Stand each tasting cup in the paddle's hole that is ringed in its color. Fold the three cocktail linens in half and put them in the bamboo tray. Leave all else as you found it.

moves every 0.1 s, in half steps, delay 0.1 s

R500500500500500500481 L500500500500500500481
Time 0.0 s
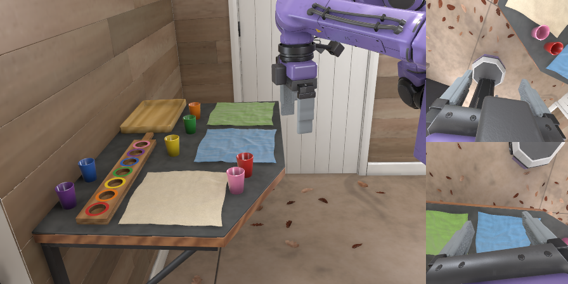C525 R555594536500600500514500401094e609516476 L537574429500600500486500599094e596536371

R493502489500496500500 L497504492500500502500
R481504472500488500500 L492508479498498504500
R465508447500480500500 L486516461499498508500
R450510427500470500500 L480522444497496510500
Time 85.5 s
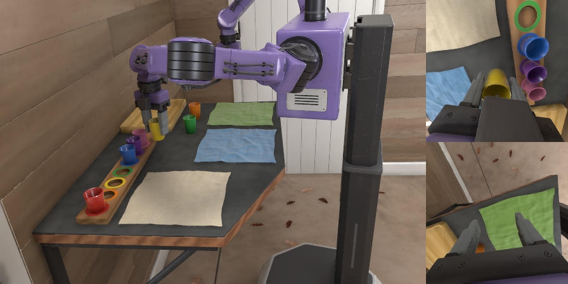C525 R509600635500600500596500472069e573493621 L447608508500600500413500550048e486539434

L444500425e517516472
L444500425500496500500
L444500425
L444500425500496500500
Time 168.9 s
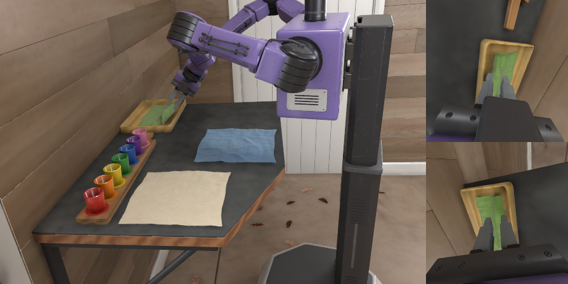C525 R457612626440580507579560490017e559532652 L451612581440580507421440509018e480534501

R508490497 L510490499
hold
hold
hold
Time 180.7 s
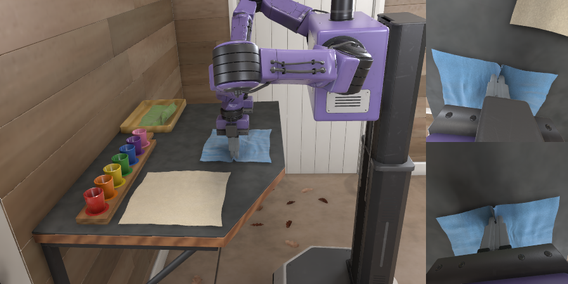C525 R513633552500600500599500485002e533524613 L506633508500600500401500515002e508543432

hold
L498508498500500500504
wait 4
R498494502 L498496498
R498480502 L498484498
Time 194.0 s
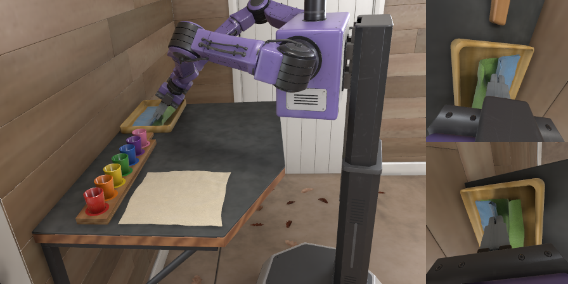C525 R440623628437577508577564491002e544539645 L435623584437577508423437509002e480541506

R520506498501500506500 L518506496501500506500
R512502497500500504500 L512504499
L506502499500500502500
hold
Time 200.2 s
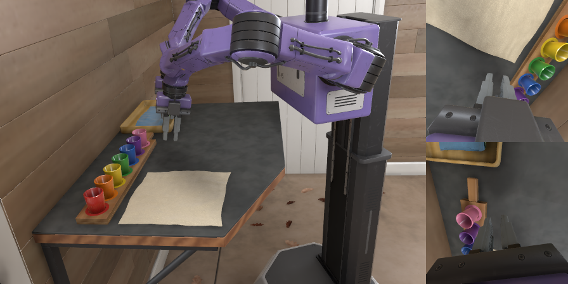C525 R452608541479598497596521516019e496518610 L459608496479598497404479484019e518530433

hold
hold
hold
R508502479500504498521 L502502480500504498521
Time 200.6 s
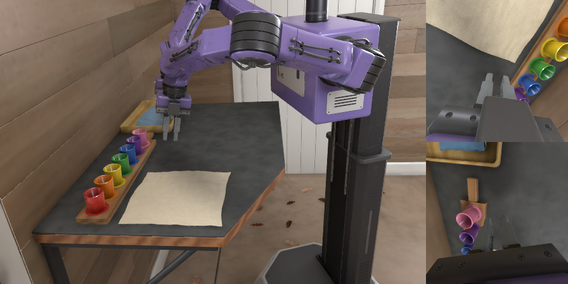C525 R452608541479598497596521516019e496518611 L459608496479598497404479484019e518530433

R516506456500506496500 L504506455500506496500
R525508425501510492500 L508508421501510492500
R530510402501514490500e473494410 L510512399501514488500
R535510390501516488500 L511512386501516488500
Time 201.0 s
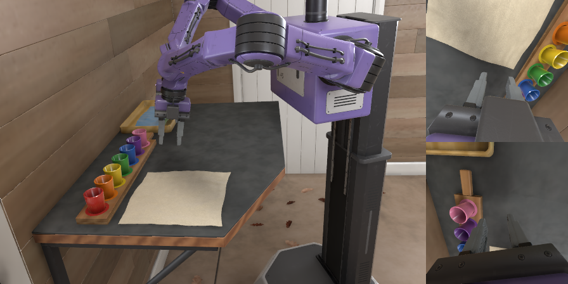C525 R455609533482598498598518512040e494516604 L460609488482598498402482488040e520530428

R537512388499516488500 L511512386499516488500
R537512392499516488500 L511512388499516488500
R539512392499516488500e488514401 L513512388499516486500
R539512390499516488500e490522402 L513514386499516486500
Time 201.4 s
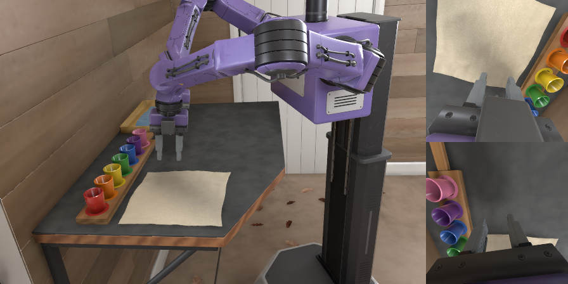C525 R461611513489599500599511502040e490516586 L462611468489599499401489498040e528532417

R539514390499516488500e494528404 L512514384499516486500
R535518390499518486500e498534404 L511518386499516486500
R534524394499518488500e501540405 L509526393501516488500
R523542409499512490500 L505540409499512492500
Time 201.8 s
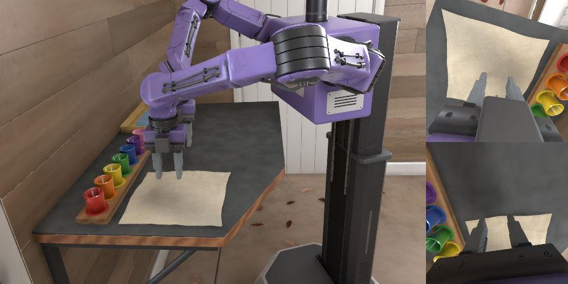C525 R468614494497600500600503492040e489520568 L464614448497600500400497508040e535534409

R515556428 L501554430500506496500
R503558453 L499558454
R499550472 L497548472
R497530488498500502500 L499530486
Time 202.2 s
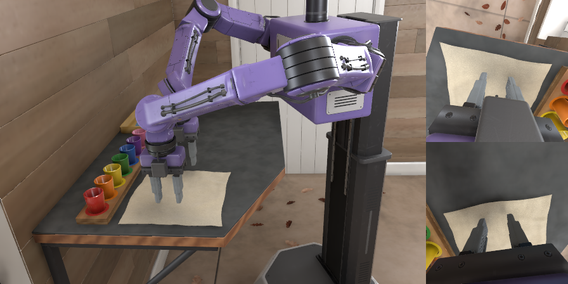C525 R470623482501600501599499488040e489529555 L464623436500600500401500512040e537538406

hold
hold
L502500502
hold
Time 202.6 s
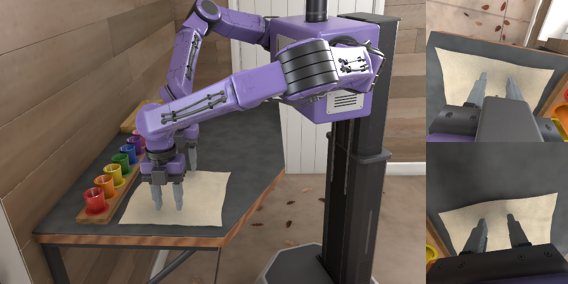C525 R470625481500600500599500488040e489532553 L464625435500600500401500512040e537540406

hold
R500504500 L500502500
R500508500 L500504500
R500516500 L500508500
R500520500 L500510502
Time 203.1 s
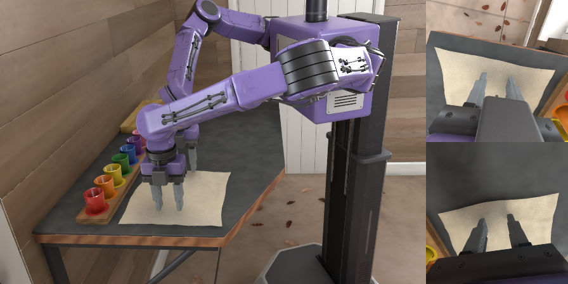C525 R470626481500600500599500488040e489532552 L464626435500600500401500512040e537540406

R500524500 L500512502
R500524500 L500512502
R498522500 L500514500
R498522500 L500512500500502498500
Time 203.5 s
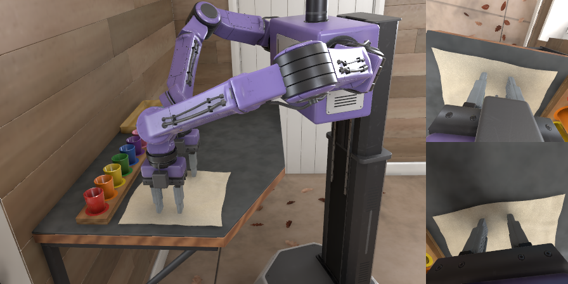C525 R470630481500600500599500488040e489534551 L464628435500600500401500512040e536541406

R500518500 L500510500
R500514500 L500506500
L500504500
hold
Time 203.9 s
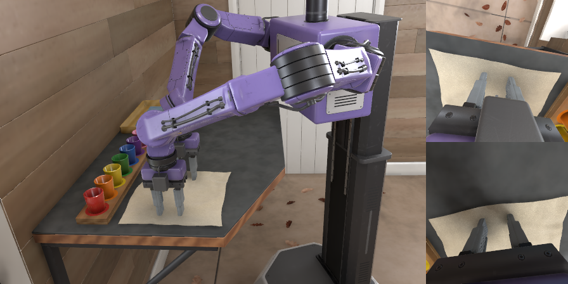C525 R470633481500600500599500488040e489535551 L464630435501600500401501513040e535542406

hold
hold
R500508500500500500493
L500500500
R500508500500500500493
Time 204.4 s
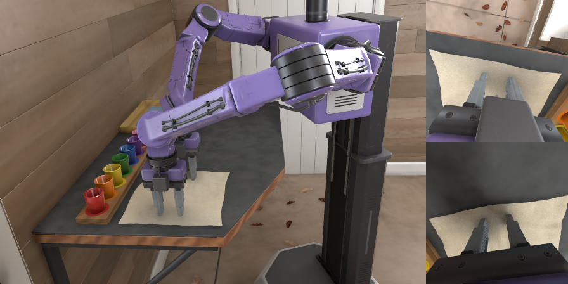C525 R470633481500600500599500488036e489536551 L464630435501600500401501513040e535542406

hold
R500508500500500500493
hold
R498508502500500500493
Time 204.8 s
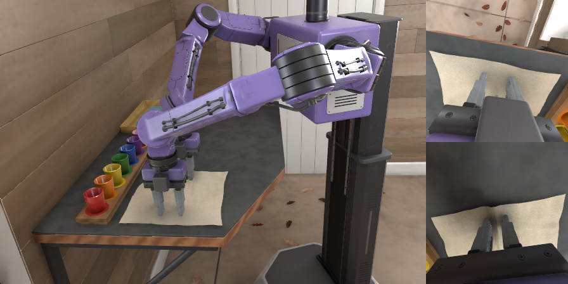C525 R470633481500600500599500488022e489536551 L464630435501600500401501513040e535542406

hold
R498508502500500500494
hold
R500508500500500500496
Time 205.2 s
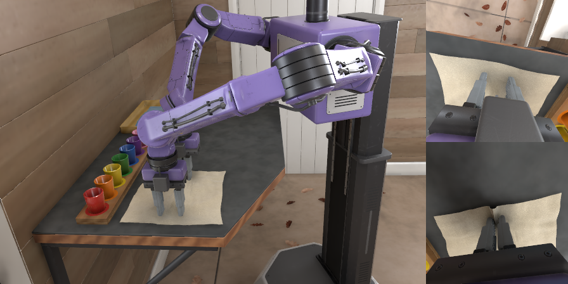C525 R470633481500600500599500488010e489536551 L465630435501600500401501513040e535542406

hold
R500508500500500500497
hold
hold
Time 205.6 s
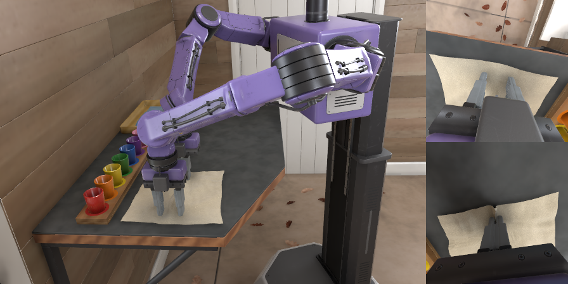C525 R470633481500600500599500488002e489535551 L464630435501600500401501513040e535542406

hold
hold
R500508500500498500504
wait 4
L498504500
L498506500
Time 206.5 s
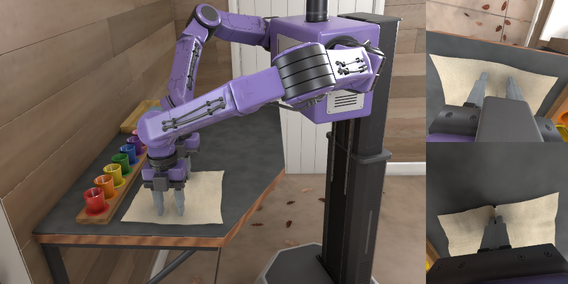C525 R470633481500600500599500488002e489535551 L464630435501600500401501513040e535542406

L500510502500498500500
L500514502
L500516504
L500516504500500502500
